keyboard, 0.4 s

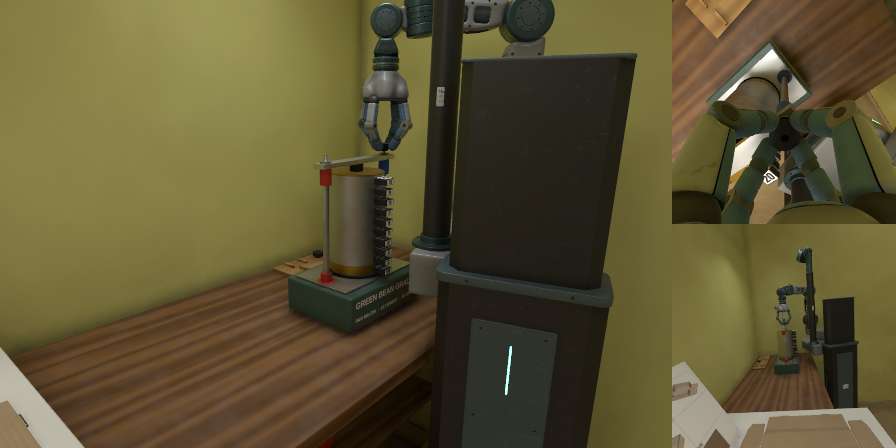R 111 104 1111, 0 100 0, 80 0 -60, 24, tips 0 -20 157, 22 0 157, 0 23 157, -21 0 157. Base. Camera 478, 0 26 97, 100 0 0

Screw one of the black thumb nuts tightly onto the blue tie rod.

> f1 e44 x15
